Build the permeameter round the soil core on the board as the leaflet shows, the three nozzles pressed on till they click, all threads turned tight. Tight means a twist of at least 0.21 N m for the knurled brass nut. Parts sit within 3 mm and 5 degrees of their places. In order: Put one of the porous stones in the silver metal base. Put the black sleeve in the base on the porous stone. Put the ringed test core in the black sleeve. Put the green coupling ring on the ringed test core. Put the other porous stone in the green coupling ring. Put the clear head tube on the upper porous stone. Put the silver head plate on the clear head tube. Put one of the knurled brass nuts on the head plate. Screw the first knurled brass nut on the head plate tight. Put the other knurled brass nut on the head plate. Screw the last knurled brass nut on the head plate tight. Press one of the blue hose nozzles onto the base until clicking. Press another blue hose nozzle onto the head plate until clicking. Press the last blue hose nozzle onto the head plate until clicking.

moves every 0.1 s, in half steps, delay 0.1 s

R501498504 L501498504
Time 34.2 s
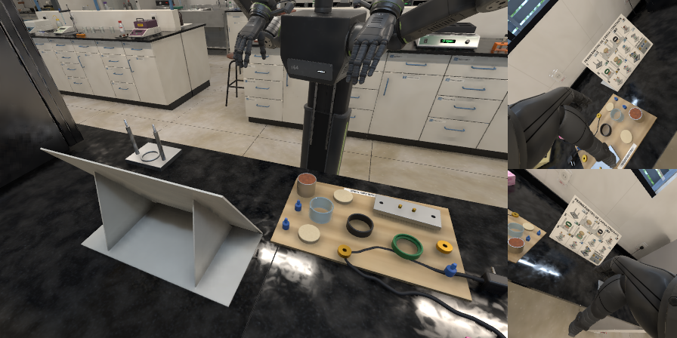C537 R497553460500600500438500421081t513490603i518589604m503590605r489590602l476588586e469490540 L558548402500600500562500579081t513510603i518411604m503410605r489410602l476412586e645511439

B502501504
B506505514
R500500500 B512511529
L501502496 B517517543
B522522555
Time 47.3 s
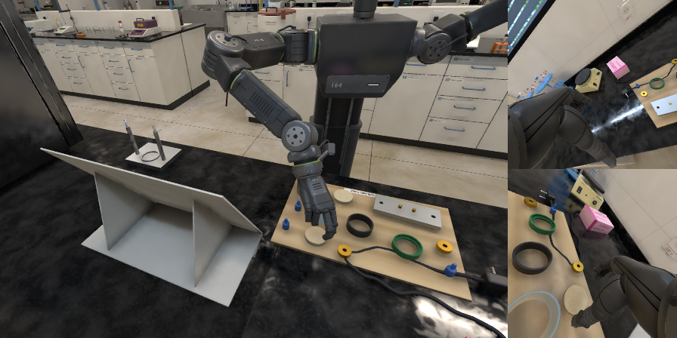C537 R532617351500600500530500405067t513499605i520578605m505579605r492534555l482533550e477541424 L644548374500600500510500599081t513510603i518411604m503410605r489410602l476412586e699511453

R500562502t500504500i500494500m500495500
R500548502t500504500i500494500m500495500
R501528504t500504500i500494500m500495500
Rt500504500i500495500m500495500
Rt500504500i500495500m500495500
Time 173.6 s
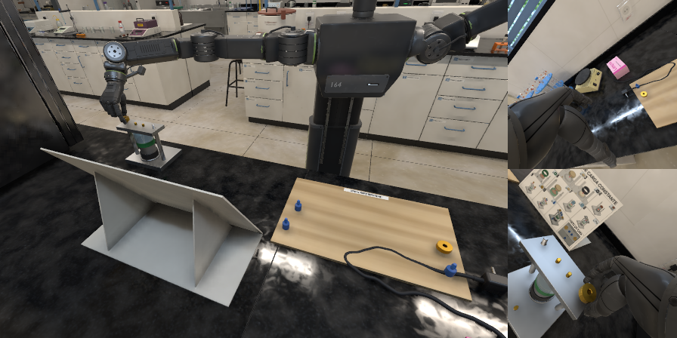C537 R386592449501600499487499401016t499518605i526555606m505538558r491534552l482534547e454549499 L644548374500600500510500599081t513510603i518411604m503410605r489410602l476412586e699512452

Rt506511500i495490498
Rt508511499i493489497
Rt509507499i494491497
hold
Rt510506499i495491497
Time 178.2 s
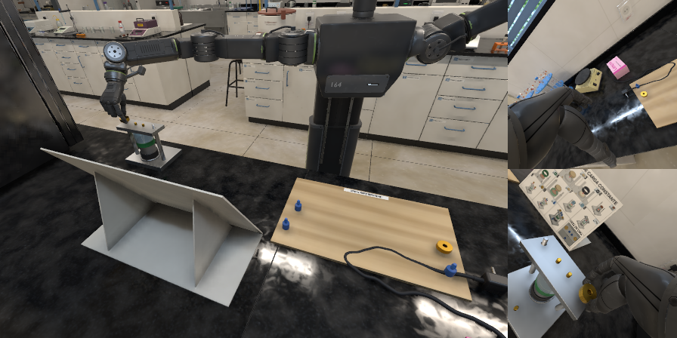C537 R386592449501600499487499401010t502522605i524552606m505538558r491534552l482534547e454549499 L644548374500600500510500599081t513510603i518411604m503410605r489410602l476412586e699512452

Rt511508498i494491497
Rt510510497i495490496
Rt509510497i495490496
hold
Rt502498500i498502500
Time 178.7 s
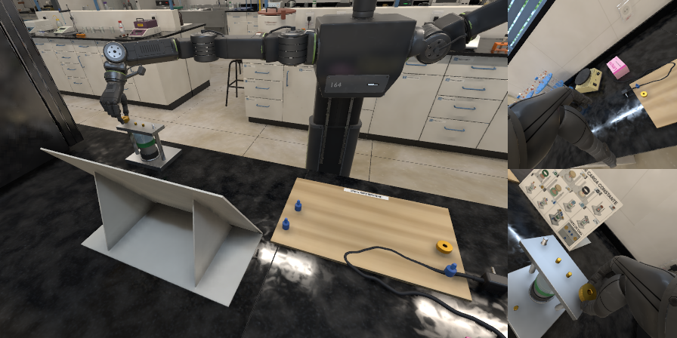C537 R386592449501600499487499401015t511518605i514555606m505538558r491534552l482534547e454549499 L644548374500600500510500599081t513510603i518411604m503410605r489410602l476412586e699512452

Rt501496500i500504500
Rt499496500i502504500
Rt494498500i506501500
Rt488502500i511498500
Rt486506500i513495500
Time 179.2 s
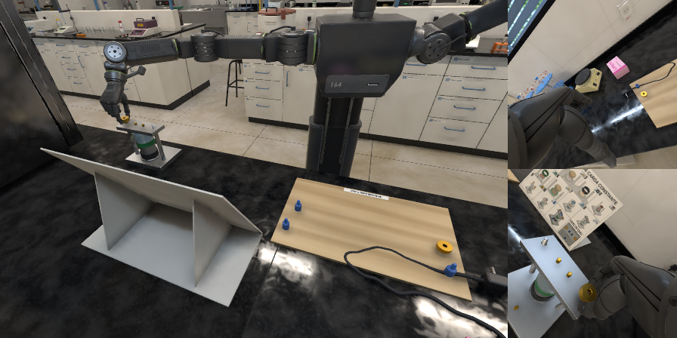C537 R386592449501600499487499401021t511514605i515559606m506538558r491534552l482534547e454549499 L644548374500600500510500599081t513510603i518411604m503410605r489410602l476412586e699512452

Rt490507500i509493500
Rt498508500i502492499
Rt505511500i496490498
Rt508512499i493489497
Rt509507500
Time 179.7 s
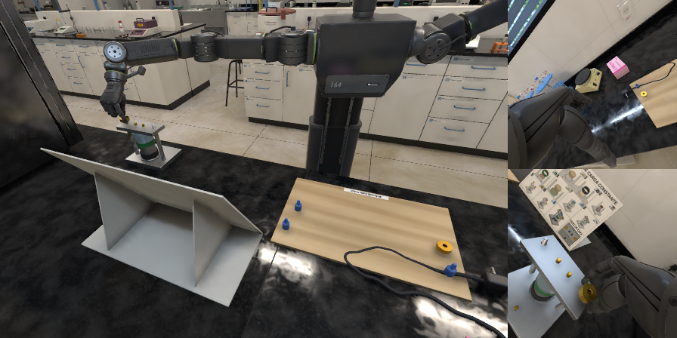C537 R386592449501600499487499401009t499523605i527551605m505538558r491534552l482534547e454549499 L644548374500600500510500599081t513510603i518411604m503410605r489410602l476412586e699512452

Ri495491497
Rt509507499i494491497
Rt510507499i494492497
Rt511507498i493492496
Rt511509498i494491496
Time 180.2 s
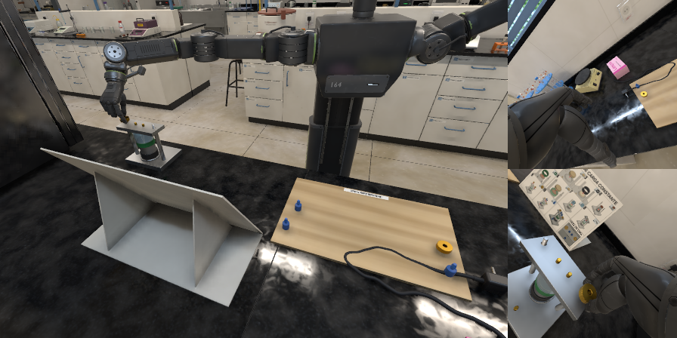C537 R386592449501600499487499401011t502521605i522552606m505538558r491534552l482534547e454549499 L644548374500600500510500599081t513510603i518411604m503410605r489410602l476412586e699512452

Rt510510498i494490497
Rt510511498
Ri497489497
Rt503499499i498500499
Rt502496499i499503499
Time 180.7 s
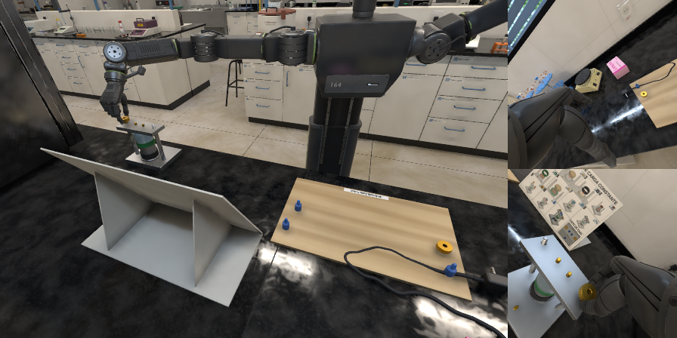C537 R386592449501600499487499401016t511519605i513555606m506538558r491534552l482534547e454549499 L644548374500600500510500599081t513510603i518411604m503410605r489410602l476412586e699512452

Ri501503500
Rt497498500i504502500
Rt490501500i509499500
Rt486504500i513496500
Rt488506500i512494500
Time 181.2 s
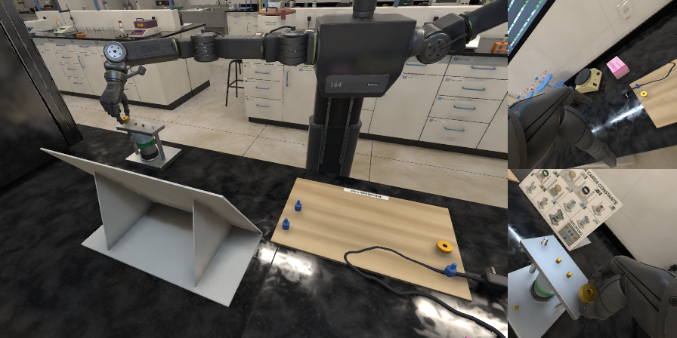C537 R386592449501600499487499401021t509515605i517558606m506538558r491534552l482534547e454549499 L644548374500600500510500599081t513510603i518411604m503410605r489410602l476412586e699512452

Rt495507500i505493499
Rt503510500i498491498
Rt507512499i493489497
Rt509508500
hold
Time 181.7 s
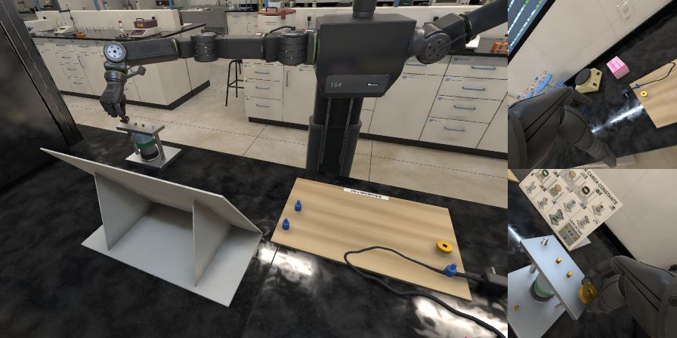C537 R386592449501600499487499401008t500524605i526550605m505538558r491534552l482534547e454549499 L644548374500600500510500599081t513510603i518411604m503410605r489410602l476412586e699512452

Rt509506500i495492498
Rt509507499i494492497
Rt510507499i493492497
Rt511508498
Rt510509498i494491497
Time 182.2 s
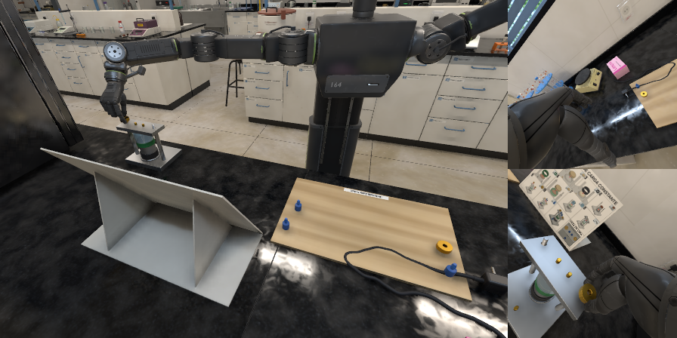C537 R386592449501600499487499401012t503521605i521553606m505538558r491534552l482534547e454549499 L644548374500600500510500599081t513510603i518411604m503410605r489410602l476412586e699512452

Rt510510498i495490497
hold
Rt503500499i497500499
Rt502498499i499502499
Rt501496499i499504499
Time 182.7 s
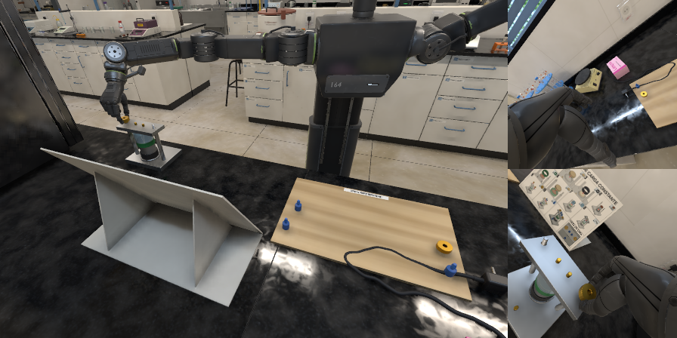C537 R386592449501600499487499401016t512518605i513555606m506538558r491534552l482534547e454549499 L644548374500600500510500599081t513510603i518411604m503410605r489410602l476412586e699512452

Rt499497500i502503500
Rt493499500i507501500
Rt488503500i512497500
Rt487506500i513494500
Rt492507500i508493500
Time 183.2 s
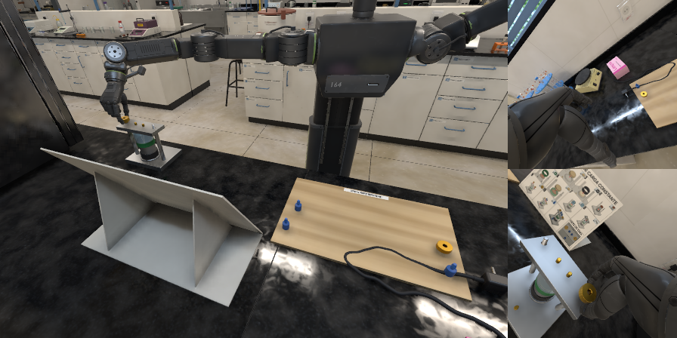C537 R386592449501600499487499401020t506515605i520558605m506538558r491534552l482534547e454549499 L644548374500600500510500599081t513510603i518411604m503410605r489410602l476412586e699512452

Rt499509500i501492499
Rt506511500i495489498
Rt507511499i493489497
Rt509507500i494491498
Ri494491497
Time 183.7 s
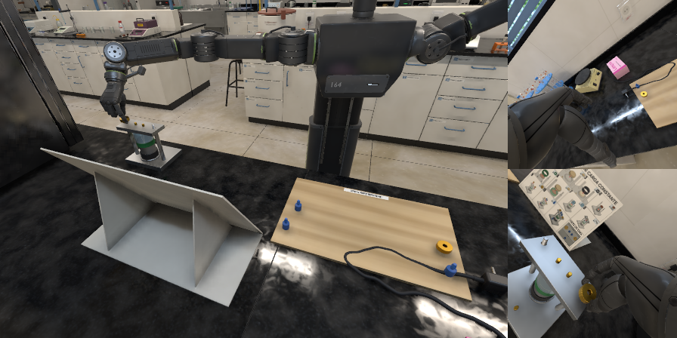C537 R386592449501600499487499401008t499524605i526551606m505538558r491534552l482534547e454549499 L644548374500600500510500599081t513510603i518411604m503410605r489410602l476412586e699512452

Rt510506499i494491497
Rt510507499i494492497
Rt511508498i494491496
Rt511509498i494491496
Rt511510498i494490497
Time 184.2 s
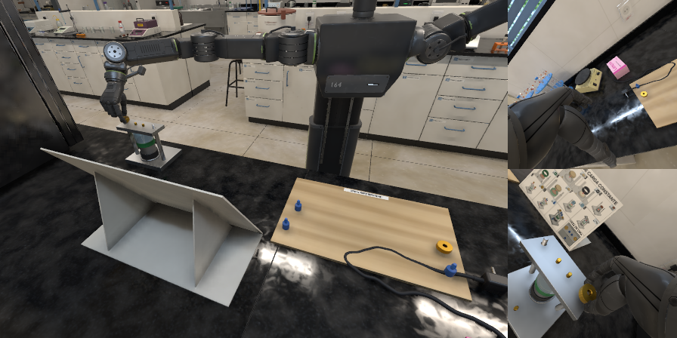C537 R386592449501600499487499401013t504520605i521553606m505538558r491534552l482534547e454549499 L644548374500600500510500599081t513510603i518411604m503410605r489410602l476412586e699512452

hold
Rt508511498i497489497
Rt503499499i498500499
Rt502496499i499503499
Rt500496500i501503500
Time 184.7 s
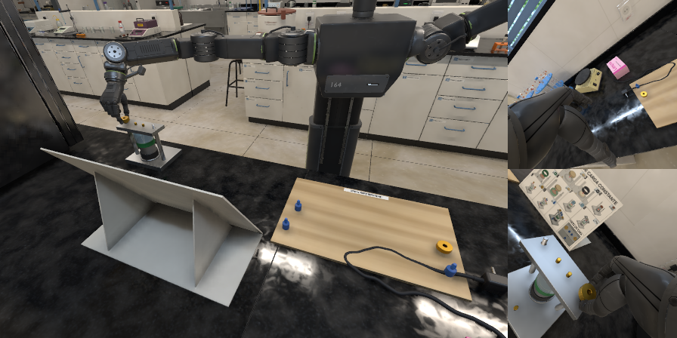C537 R386592449501600499487499401016t512518605i512556606m506538558r491534552l482534547e454549499 L644548374500600500510500599081t513510603i518411604m503410605r489410602l476412586e699512452

Rt495498500i505502500
Rt489501500i510499500
Rt486505500i513495500
Rt489507500i510494500
Rt497508500i504493499
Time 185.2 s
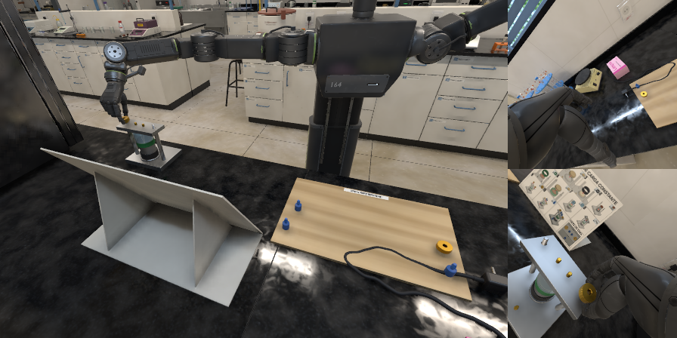C537 R386592449501600499487499401019t502516605i522557606m505538558r491534552l482534547e454549499 L644548374500600500510500599081t513510603i518411604m503410605r489410602l476412586e699512452

Rt504510500i497490498
Rt508512499i494489497
Rt509507500
hold
Rt509506499i494492497
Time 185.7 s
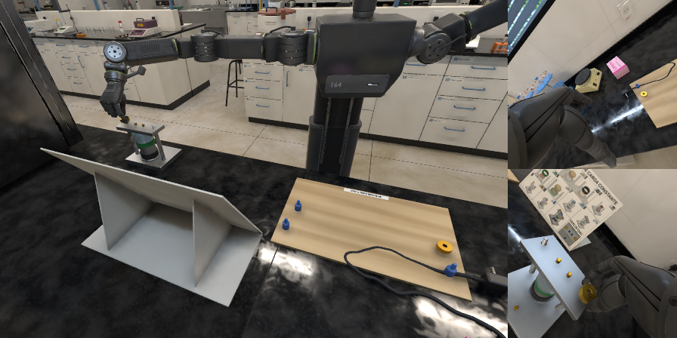C537 R386592449501600499487499401008t500524605i525551605m505538558r491534552l482534547e454549499 L644548374500600500510500599081t513510603i518411604m503410605r489410602l476412586e699512452

Rt510507499
Rt510507498i493492497
Rt511508498i494492497
Rt511509498i494491497
Rt510510498i495490497
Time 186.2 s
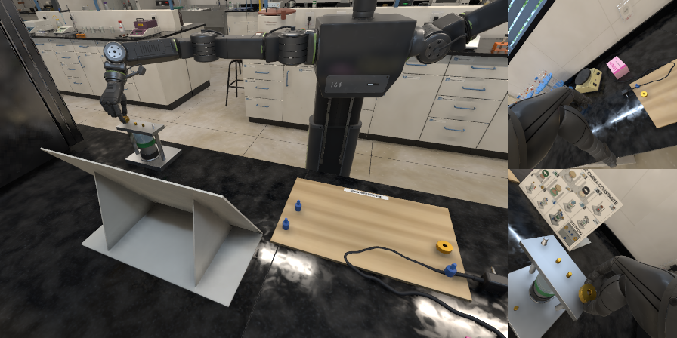C537 R386592449501600499487499401013t505520605i520554606m505538558r491534552l482534547e454549499 L644548374500600500510500599081t513510603i518411604m503410605r489410602l476412586e699512452

hold
Rt504500500i497500500
Rt502497500i498503500
Rt501496499i499504499
Rt498497499i503503499
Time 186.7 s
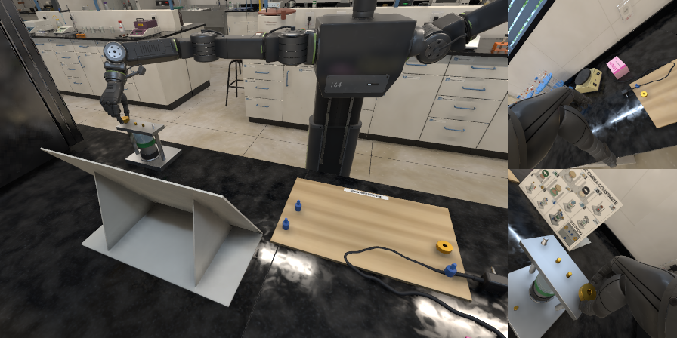C537 R386592449501600499487499401018t512517605i513557606m506538558r491534552l482534547e454549499 L644548374500600500510500599081t513510603i518411604m503410605r489410602l476412586e699512452

Rt491500500i508500500
Rt487504500i513496500
Rt487506500i512494500
Rt493507500i506493500
Rt501509500i499491499
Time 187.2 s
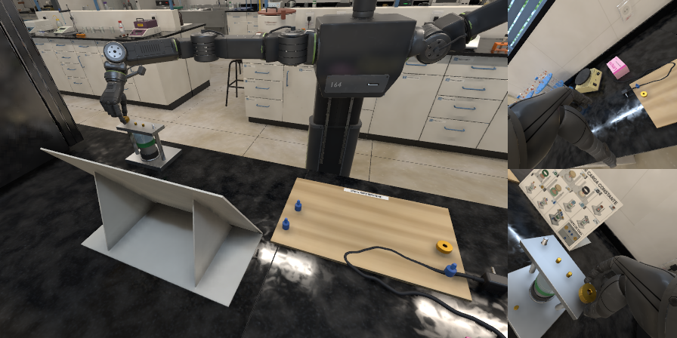C537 R386592449501600499487499401017t500517605i525555606m505538558r491534552l482534547e454549499 L644548374500600500510500599081t513510603i518411604m503410605r489410602l476412586e699512452

Rt507512500i495489498
Rt508511499i494489497
Rt509507500i494491497
Ri494492497
Rt510506499i493492496
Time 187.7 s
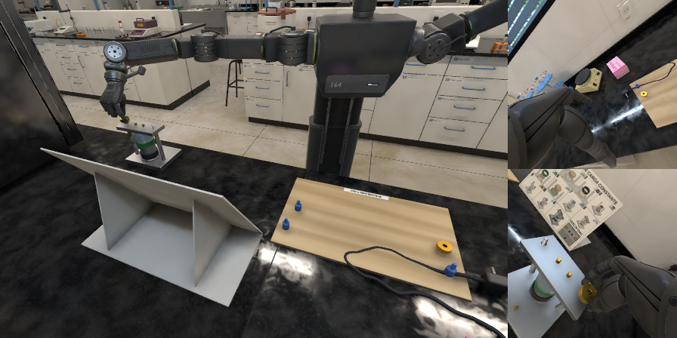C537 R386592449501600499487499401008t500524605i526551606m505538558r491534552l482534547e454549499 L644548374500600500510500599081t513510603i518411604m503410605r489410602l476412586e699512452

Rt510507499
Rt511508498i493491496
Rt511509498i494491497
Rt510510498i494490497
Rt509511497
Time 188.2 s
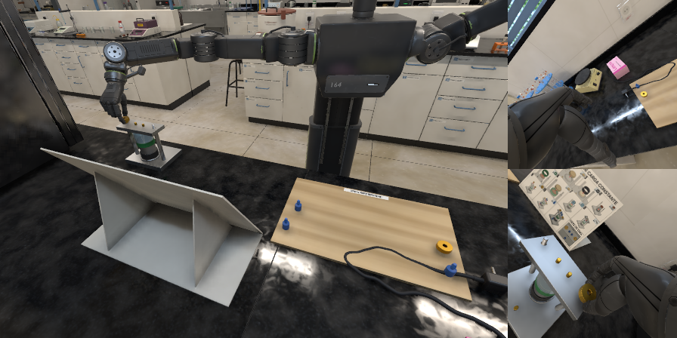C537 R386592449501600499487499401014t507519605i518554606m505538558r491534552l482534547e454549499 L644548374500600500510500599081t513510603i518411604m503410605r489410602l476412586e699512452

Ri498489497
Rt502498500i499501500
R504498501t500495500i499504500
Rt498496500i501503500
Rt494498500i506501500
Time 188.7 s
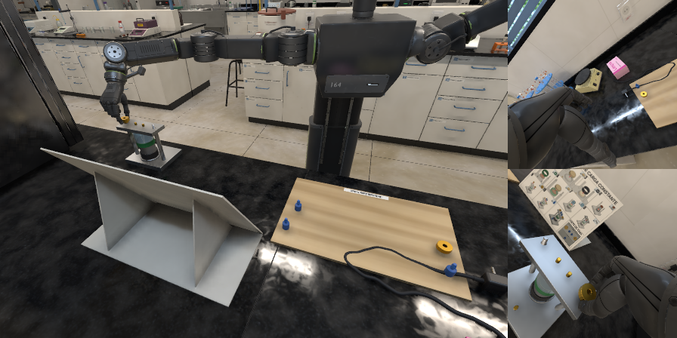C537 R386592449501600499487499401019t512516605i513557606m506538558r491534552l482534547e454549499 L644548374500600500510500599081t513510603i518411604m503410605r489410602l476412586e699512452

Rt489502500i511498500
Rt487506500i513495500
Rt491507500i509494500
Rt498509500i502492499
Rt505511500i496490498
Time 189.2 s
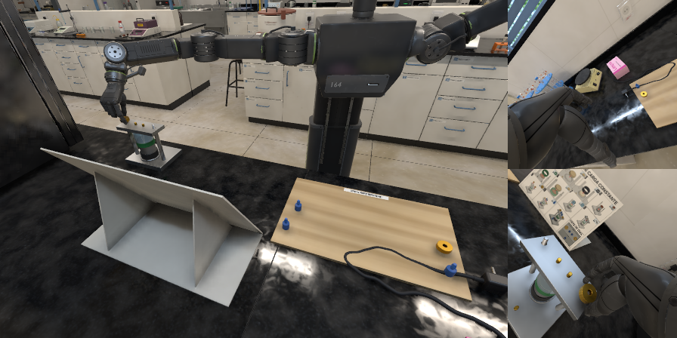C537 R386592449501600499487499401015t499519605i527554606m505538558r491534552l482534547e454549499 L644548374500600500510500599081t513510603i518411604m503410605r489410602l476412586e699512452

Rt508511499i494489497
Rt509507499
Ri495491497
Rt509507499i494492497
Rt510507499i494492497
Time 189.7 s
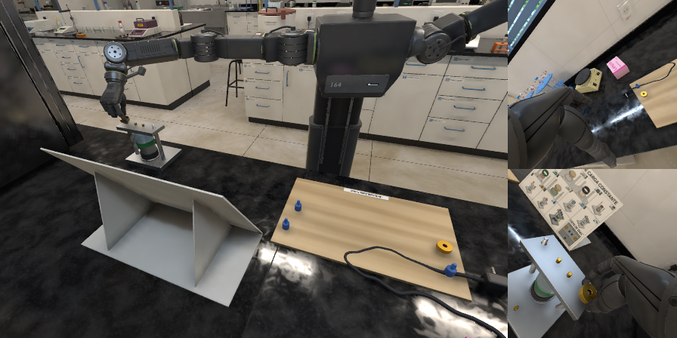C537 R386592449501600499487499401009t501523605i525550606m505538558r491534552l482534547e454549499 L644548374500600500510500599081t513510603i518411604m503410605r489410602l476412586e699512452

Rt510508499i493492497
Rt511509498i494492496
Rt511510498i494491497
Rt510511498i495490497
hold
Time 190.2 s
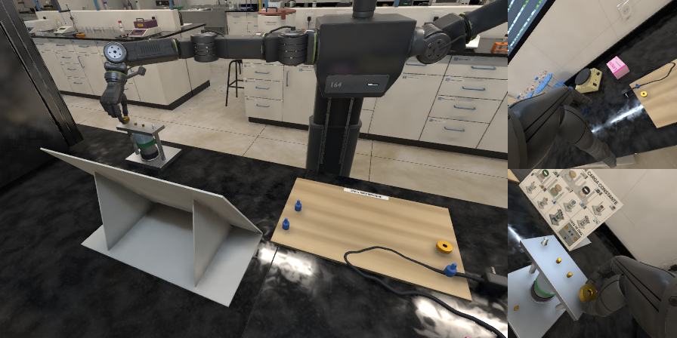C537 R386592449501600499487499401015t507519605i517554606m505538558r491534552l482534547e454549499 L644548374500600500510500599081t513510603i518411604m503410605r489410602l476412586e699512452

Rt503500499i497500499
Rt501497499i499503499
Rt501496499i500504499
Rt497498500i504502500
Rt491501500i510500500
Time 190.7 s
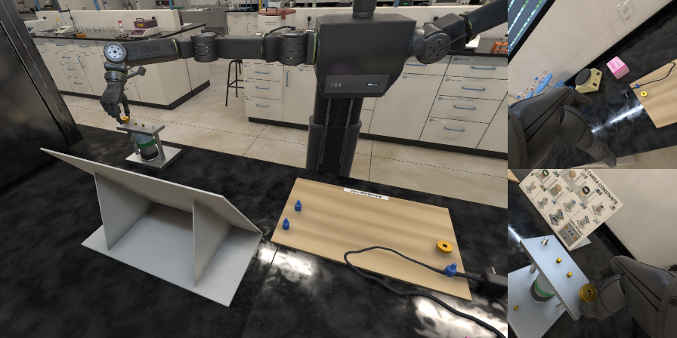C537 R386592449501600499487499401020t512515604i512558605m506538558r491534552l482534547e455549499 L644548374500600500510500599081t513510603i518411604m503410605r489410602l476412586e699512452

Rt487504500i513496500
Rt488506500i512494500
Rt495508500i505493500
Rt502510500i498490499
Rt507512499i493488497
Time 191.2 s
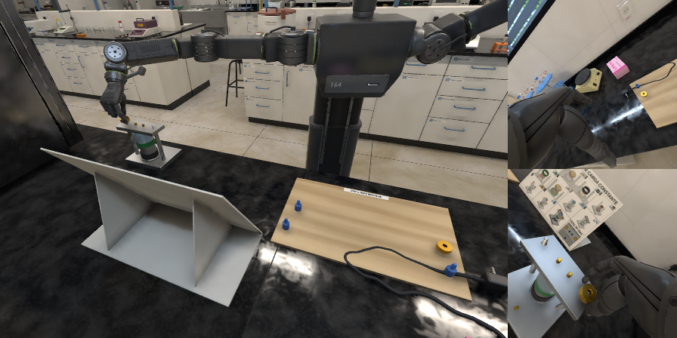C537 R386592449501600499487499401013t498520605i528553606m505538558r491534552l482534547e455549499 L644548374500600500510500599081t513510603i518411604m503410605r489410602l476412586e699512452

Rt509508500
Rt509507500
Ri494492497
Rt510507499
Rt510507499i493492497
